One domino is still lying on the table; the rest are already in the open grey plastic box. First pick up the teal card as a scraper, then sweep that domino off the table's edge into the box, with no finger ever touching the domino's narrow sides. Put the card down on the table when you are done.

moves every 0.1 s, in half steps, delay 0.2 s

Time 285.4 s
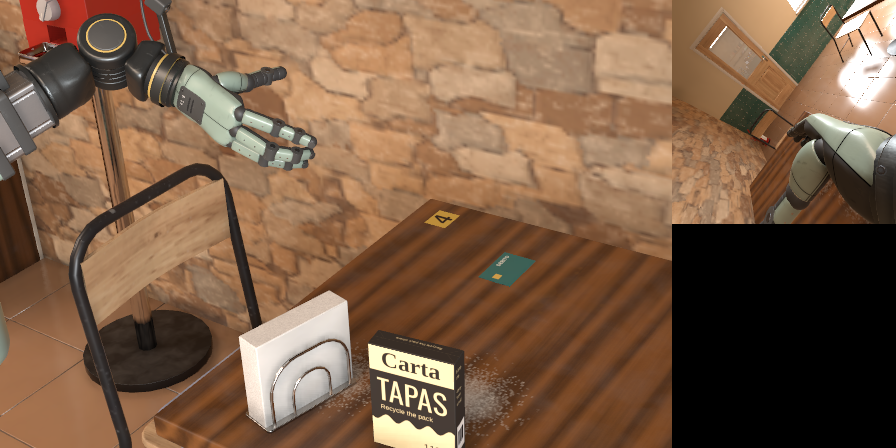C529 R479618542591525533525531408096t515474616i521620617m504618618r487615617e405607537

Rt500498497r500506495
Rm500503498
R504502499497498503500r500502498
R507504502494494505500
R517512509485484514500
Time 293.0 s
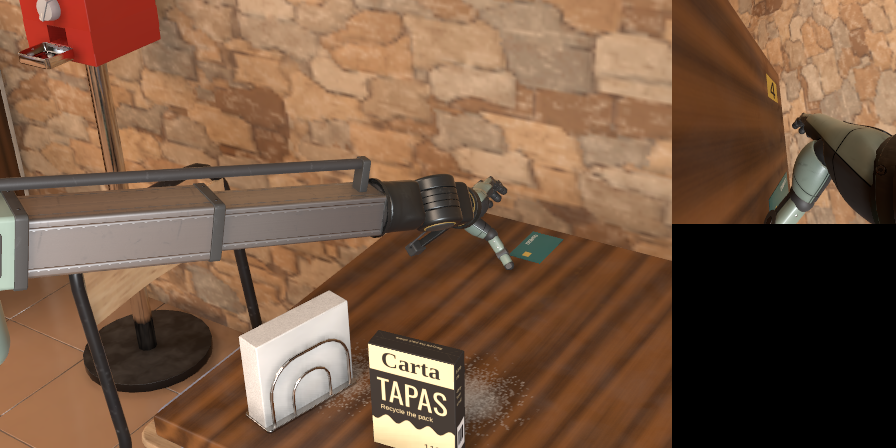C529 R554711622568573513497485599096t517464607i521630607m504630609r487631605e501670576

R504476452494534522500t497500500
R504480449492536524500
R506488445491536525500
R506496442491536525500
R508506438492538524500
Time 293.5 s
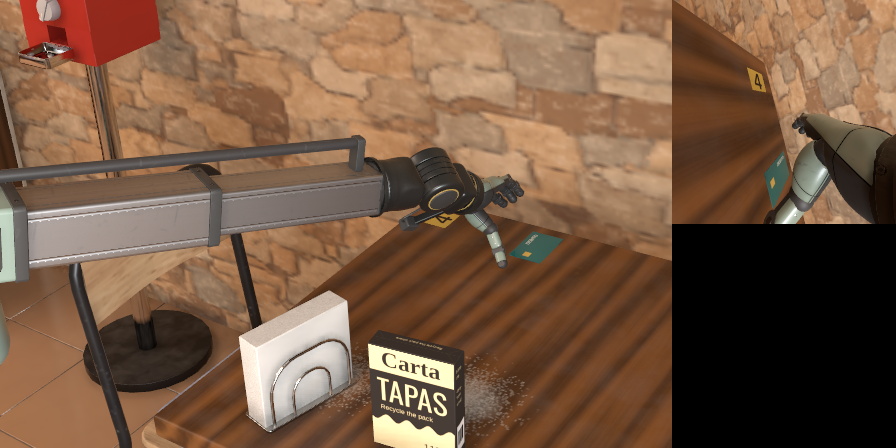C529 R554707612557582496520491598096t516463607i521630607m504630609r487631605e501661575

R508512438491536522500
R506516445494532520500
R504520458494524517500
R502524473
R502524487497508506500
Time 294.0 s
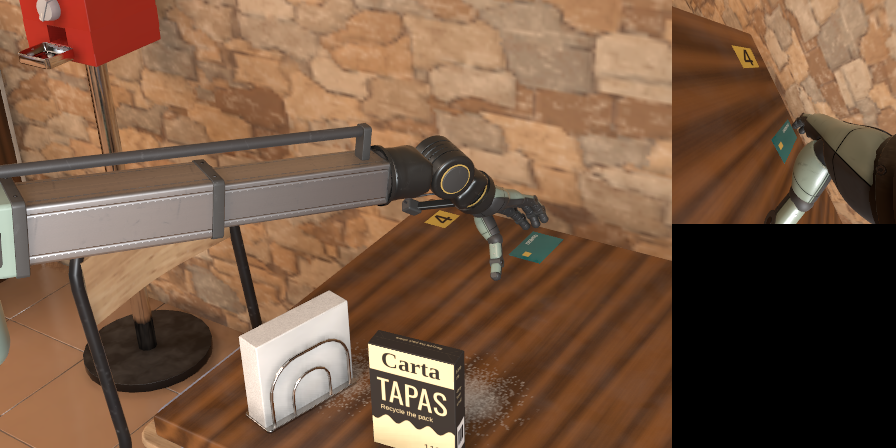C529 R555709599538590478545502589096t516463607i521630607m504630609r487631605e504657573

R500522494
R500516497
hold
hold
hold
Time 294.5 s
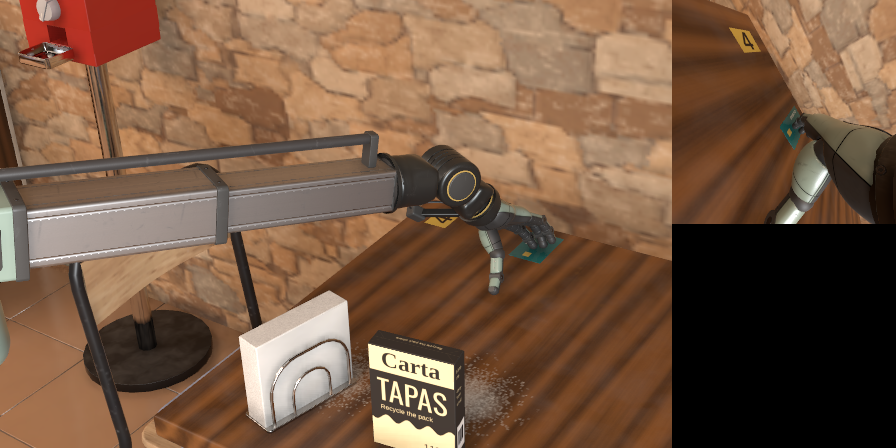C529 R555714596532591474552506585096t516463607i520630606m504630609r487631605e505660573

Ri502498502
hold
Ri502497502
hold
R497502497500498500500
R492502497i502497503
R479502495500494500500i503496503
R461504496503490500500
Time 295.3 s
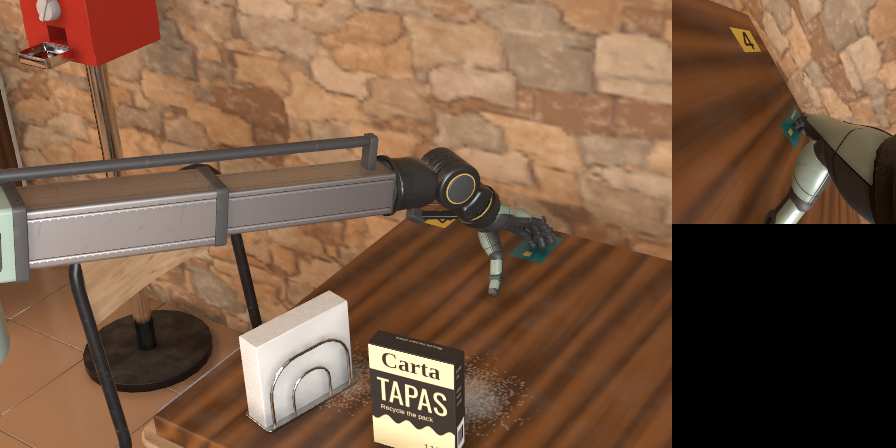C529 R555714596533591475551505586096t516463607i520631606m504630609r487631605e505661572

R444504495503486500500i503496503
R431504494501484501500
R425504493501484501500
R424502495500484503500i504496503
R422502496500482503500
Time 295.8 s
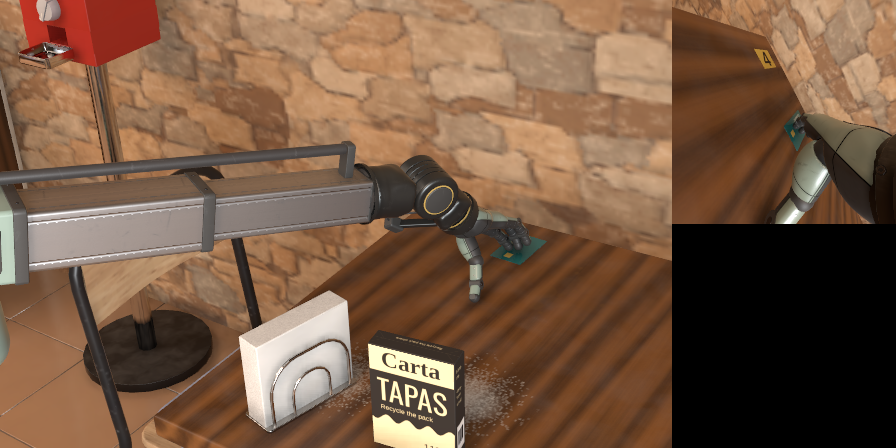C529 R545715595535591480544503590096t516463607i520631606m504630609r487631605e497661569

R422502496498482504500
R422502496498482504500
R425502496498482504500i503496503
R431502496497484503500i503496503
R445502497497486503500
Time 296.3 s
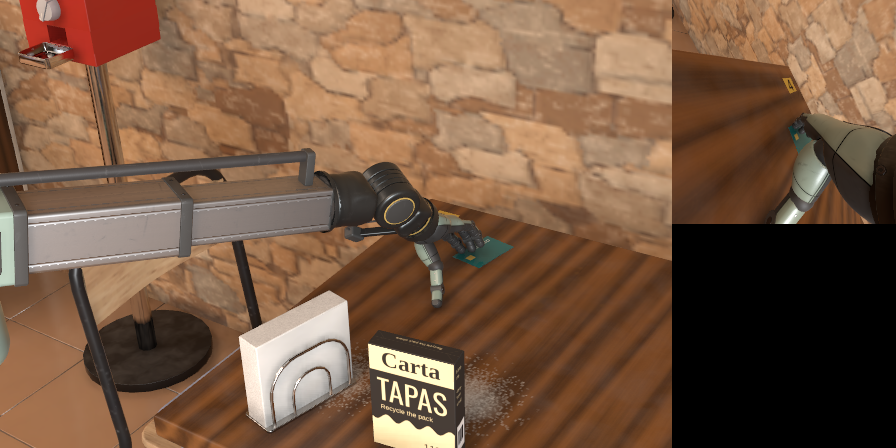C529 R529715595536592485533502594096t516463607i521630607m504630609r487631605e484661564

R460500499
R479494498499494501500
R490488501499496501500
R497480506499496501500
R501472518501494501500i501498501
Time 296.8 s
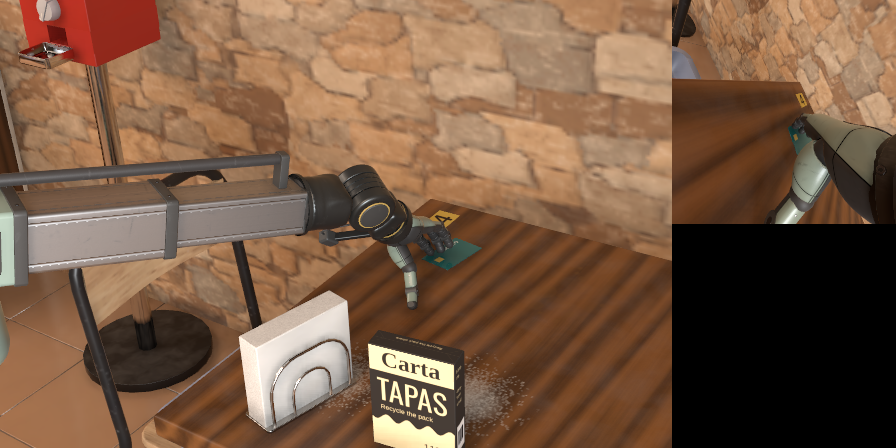C529 R520714594536592488526503596096t516463607i522629608m504630609r487631605e476660562

R507460545504488502500i499501499
R513452573508482503500i497503498
R518452598511476503500
R521460612514472503500
R523472621516470502500i500501499
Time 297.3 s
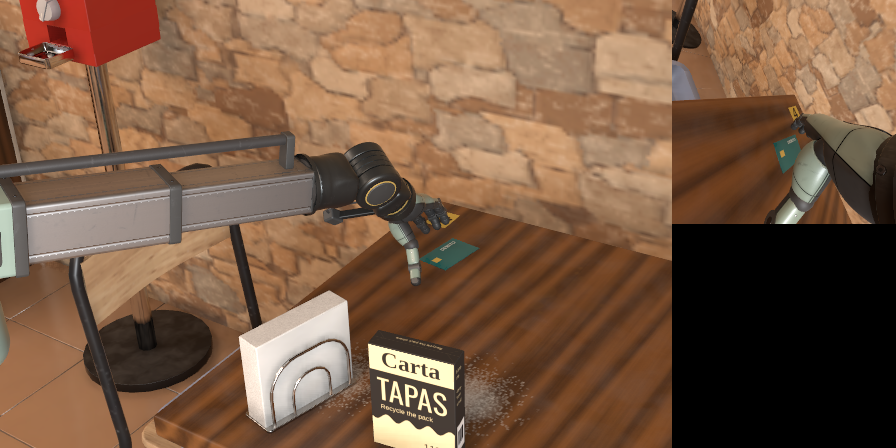C529 R521707604536593493518500598096t516463607i522628608m504630609r487631605e478655566

R522482614517472503500i500501499
R518490593514476503500
R512494565508484503500
R505494534
R501496513503496500500
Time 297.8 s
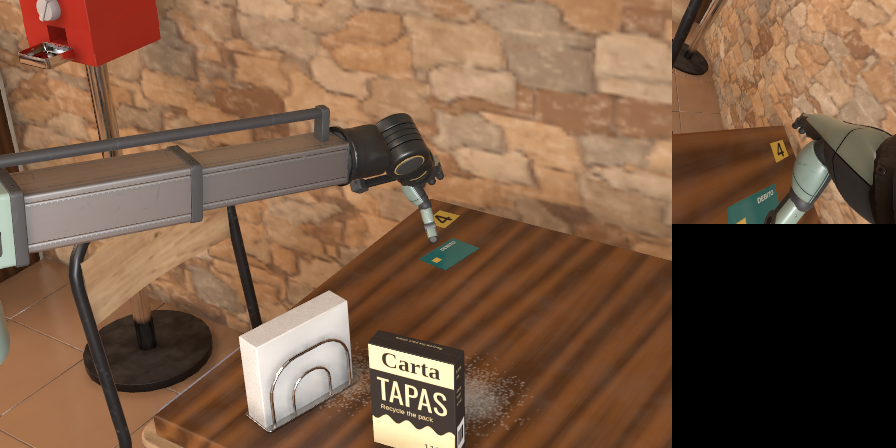C529 R525703628533594509498491600096t516463607i521630607m504630609r487631605e490653581

hold
hold
hold
R504506502
R513514507
R521526516501498501500
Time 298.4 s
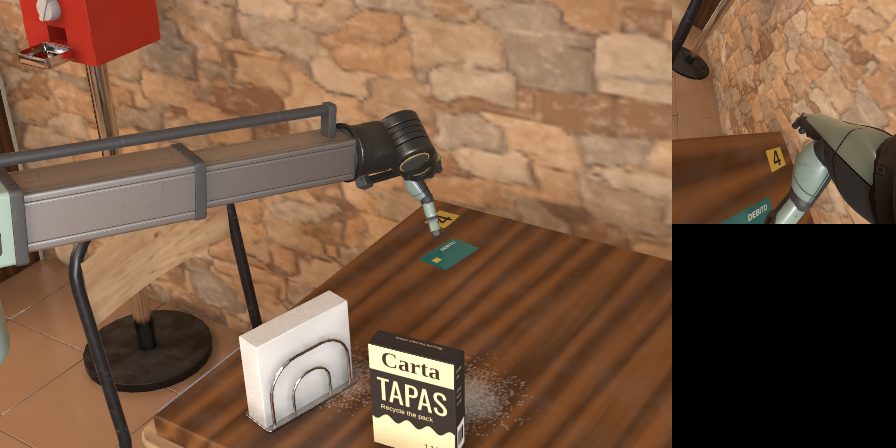C529 R525702631533594512495489599096t516463607i521630607m504630609r487631605e492653585

R526534522
R526538522
R521536519500498500500
R512532510
R506526503
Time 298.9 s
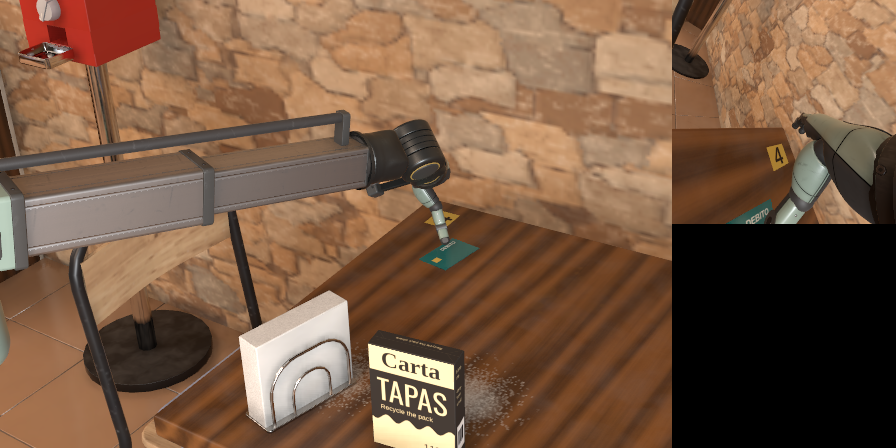C529 R529708635532594512495489599096t516463607i521630607m504630609r487631605e497659588

R501520499
R500512497
hold
R501506499
hold
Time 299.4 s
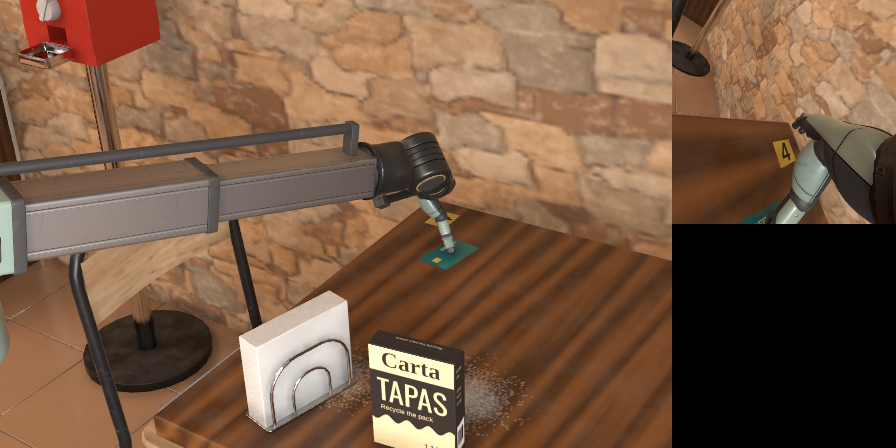C529 R531714637532594512494490599096t514463606i521630607m504630609r487631605e499663590

hold
Rt502501500
R500504497504498502500
R490502498504494502500
R479500498503488500500t503502501
R458500502503476500500t504502502
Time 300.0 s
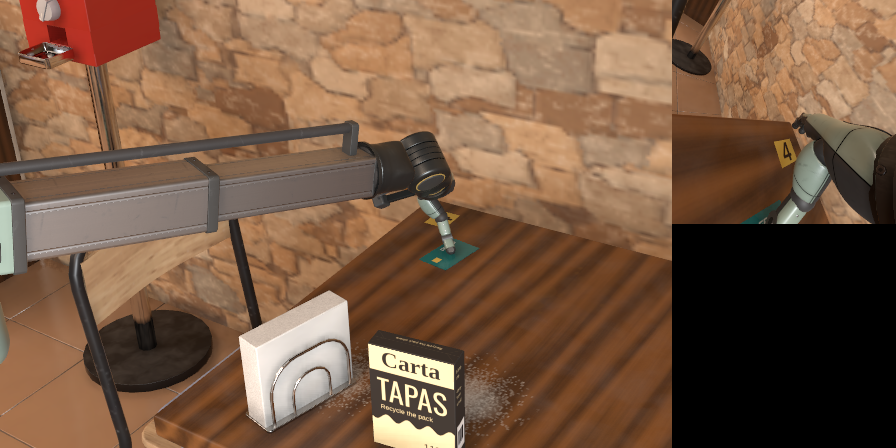C529 R531714637532594511494491599096t514463605i521630607m504630609r487631605e499663590

R439500502503466500500
R425500502504460502500
R421500500504458502500t505502502
R419500499504456502500
R421500498504456502500
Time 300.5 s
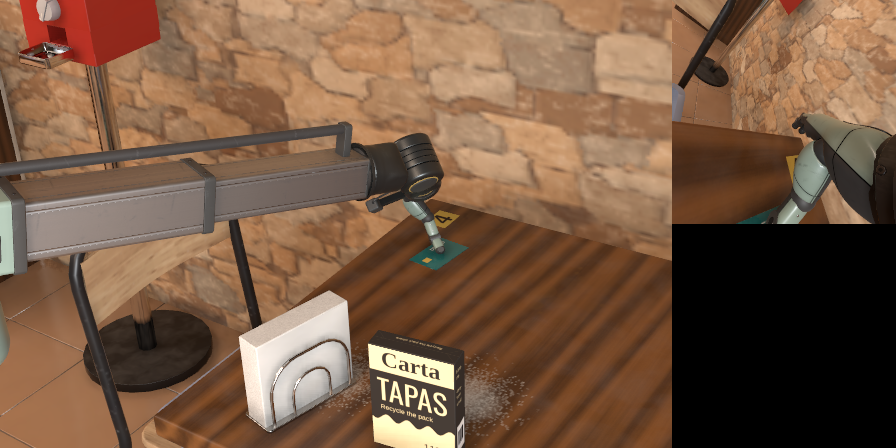C529 R521714637529594516476491597096t513463605i521630607m504630609r487631605e496663589

R422502496503456503500t505502503
R422502493503458503500
R424502492503458503500t505503503
R422502491503458503500
R425502488503456503500
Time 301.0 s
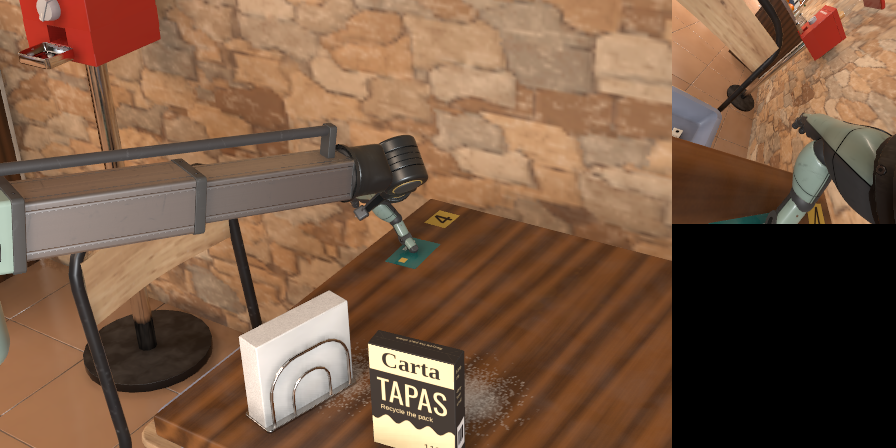C529 R505714637523594525447490584096t514463606i521630607m504630609r487631605e490663589

R428502488503458503500
R440502488503464503500
R451502491503470503500
R462502495
R472502499
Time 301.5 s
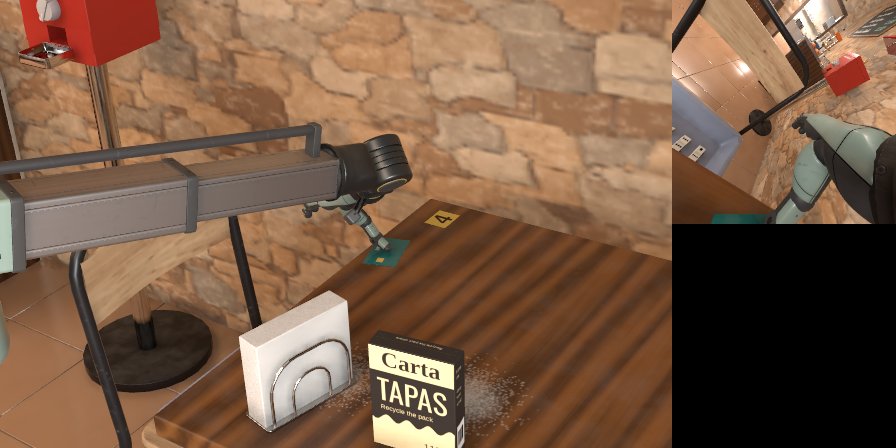C529 R489714635514594531424491564096t515463606i521630607m504630609r487631605e485663590

R482498501
R490492501
R496484498t503503502
R499478499
R502478496499496499500t500502501
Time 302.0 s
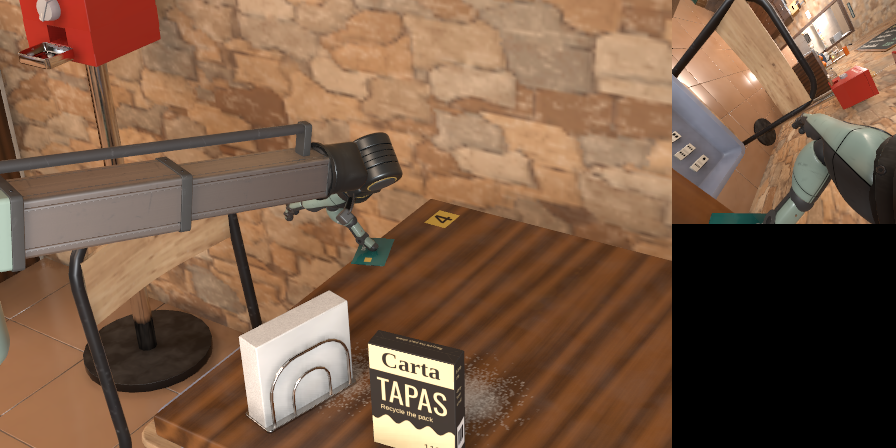C529 R483714635512594532419491558096t517463606i521630607m504630609r487631605e482663591

R504484496496490493500t497501501i500498502m500498502r500498502
R506492495492484483500t497503504i500495505m500494505r500495505
R507496493489480477500t497506506i500492507m500491507r500492507
R507498493488478473500t499509507i500490508m500489508r500490508
R509498492487478471500t499509506i500489508m500489508r500489508
